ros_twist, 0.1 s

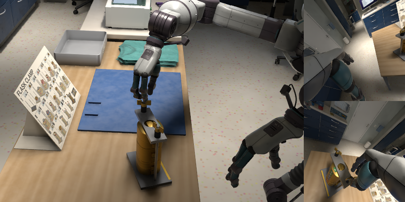R 761 76 300, 0 0 -100, 58 81 1, 24, tips 22 36 153, 33 80 155, 9 80 154. L 475 491 322, 1 0 -100, -92 -39 -1, 119, tips 22 14 152, 30 -130 154, 6 -130 154. Base. Camera 792 1243 1019, -4 -84 -54, -100 2 4

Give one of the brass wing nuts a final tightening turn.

right_twist: {linear: {x: 0.000, y: 0.010, z: -0.009}, angular: {x: 0.03, y: 0.08, z: -0.08}}
right_gripper: {position: 0.024}
right_thumb: {thumb_x: 0.000, thumb_y: 0.000, thumb_z: 0.000}
right_index: {index_x: 0.000, index_y: 0.000, index_z: 0.000}
right_middle: {middle_x: 0.000, middle_y: 0.000, middle_z: 0.000}
left_twist: {linear: {x: 0.000, y: 0.000, z: 0.000}, angular: {x: 0.00, y: 0.00, z: 0.00}}
left_gripper: {position: 0.119}
left_thumb: {thumb_x: 0.000, thumb_y: 0.000, thumb_z: 0.000}
left_index: {index_x: 0.000, index_y: 0.000, index_z: 0.000}
left_middle: {middle_x: 0.000, middle_y: 0.000, middle_z: 0.000}
cmd_vel: {linear: {x: 0.000, y: 0.000}, angular: {z: 0.00}}
